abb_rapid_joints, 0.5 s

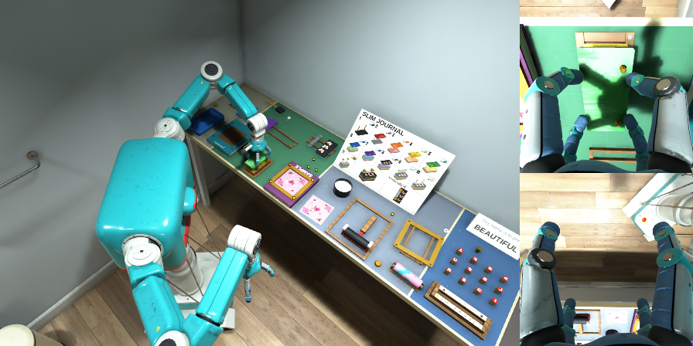R joints 90 84 -56 123 115 -101 -27, 352 -300 248, 1 -1 -100, 0 100 -1, 126, tips 0 -73 123, 72 0 123, 0 72 123, -72 0 123. L joints 98 82 -104 119 -82 67 -129, 403 341 67, 0 0 -100, -100 1 0, 69, tips 0 39 123, 43 0 123, 0 -43 123, -41 0 123. Torso joints 368. Base. Camera 379 -676 1194, 2 63 -77, 100 -4 -1
T_ROB_R: MoveAbsJ [90.1,84.3,-55.8,123.2,115.3,-101.4,-26.6], vmax, fine, tool0;
T_ROB_R: g_MoveTo 126.1;
T_ROB_R: Set_thumb [0.0,-72.6,123.2];
T_ROB_R: Set_index [72.4,0.0,123.3];
T_ROB_R: Set_middle [0.0,72.4,123.3];
T_ROB_R: Set_ring [-72.4,0.0,123.3];
T_ROB_L: MoveAbsJ [98.0,82.4,-104.1,118.8,-82.2,67.1,-128.9], vmax, fine, tool0;
T_ROB_L: g_MoveTo 69.2;
T_ROB_L: Set_thumb [0.0,39.2,123.2];
T_ROB_L: Set_index [43.2,0.0,123.4];
T_ROB_L: Set_middle [0.0,-43.4,123.0];
T_ROB_L: Set_ring [-41.5,0.0,123.3];
Set_torso [367.7];
Set_base [0.0,0.0,0.0];

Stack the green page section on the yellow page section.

T_ROB_R: MoveAbsJ [90.0,84.4,-55.9,123.2,115.3,-101.3,-26.6], vmax, fine, tool0;
T_ROB_L: MoveAbsJ [96.2,80.6,-106.6,118.1,-84.8,63.4,-128.0], vmax, fine, tool0;
T_ROB_L: g_MoveTo 54.2;
T_ROB_L: Set_thumb [0.0,12.4,114.2];
T_ROB_L: Set_index [3.3,0.0,108.4];
T_ROB_L: Set_middle [0.0,-3.5,108.0];
T_ROB_L: Set_ring [-3.6,0.0,108.2];
Set_base [0.1,0.0,0.0];
